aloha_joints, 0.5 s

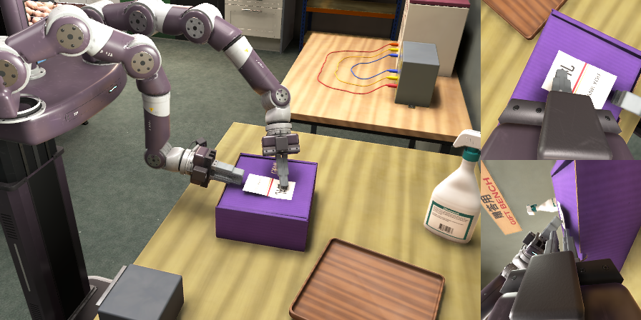R joints -37 66 38 78 32 -82 91, 532 19 990, 98 8 -17, -17 -2 -99, 13. L joints -3 79 -1 59 -122 -37 67, 649 43 984, 28 -53 -80, -93 -35 -8, 0. Torso joints 886. Base. Camera 833 -945 1659, -25 82 -52, 95 30 2
[-0.054, 1.380, -0.023, 1.037, -2.133, -0.652, 1.161, 0.00, -0.643, 1.156, 0.670, 1.355, 0.555, -1.438, 1.591, 0.14, 0.886, 0.000, 0.000, 0.000]

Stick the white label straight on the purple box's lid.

[-0.064, 1.200, 0.103, 1.244, -1.941, -0.576, 0.934, 0.00, -0.435, 0.995, 0.699, 1.573, 0.353, -1.520, 1.614, 0.57, 0.891, 0.000, 0.000, 0.000]
